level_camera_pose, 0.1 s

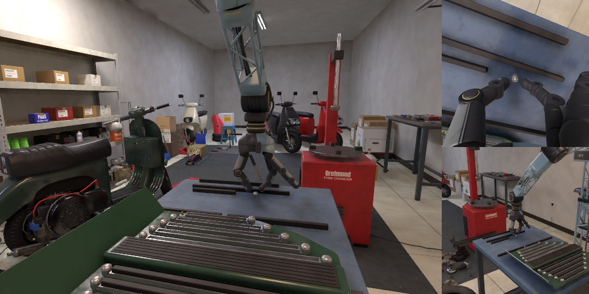R 108 284 825, 0 100 0, 100 0 -1, 21, tips 0 -23 176, 30 123 159, 0 21 178, -30 123 159. Camera 1142, 0 18 98, 100 2 0
R527571456500600500600500499021t500500500i500500500m500500500r500500500

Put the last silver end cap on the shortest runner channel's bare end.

R527574456500600500600500499021t500499501i500502498m500499500r500503498
